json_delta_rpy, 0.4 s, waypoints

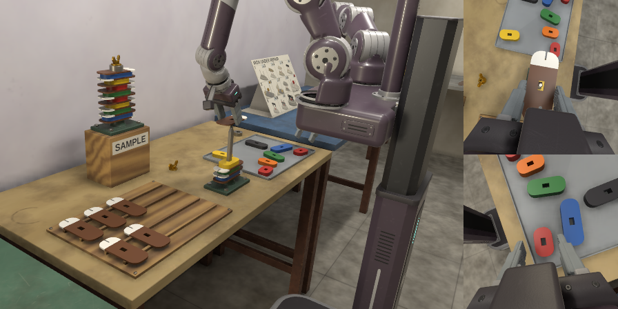R 283 -322 853, 12 53 -84, 97 -23 -1, 57. L 353 139 1009, 1 -53 -85, -100 -1 0, 49. Base. Camera -276 1169 1347, 48 -80 -35, -84 -53 7

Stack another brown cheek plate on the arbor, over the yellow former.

{"right": {"position": {"x": 1.3, "y": 0.0, "z": -28.2}, "rotation": {"roll": -0.1, "pitch": 0.0, "yaw": 0.0}}, "left": {"position": {"x": 0.4, "y": -0.1, "z": -52.5}, "rotation": {"roll": 0.1, "pitch": 0.0, "yaw": 0.1}, "grip": 0.41}}
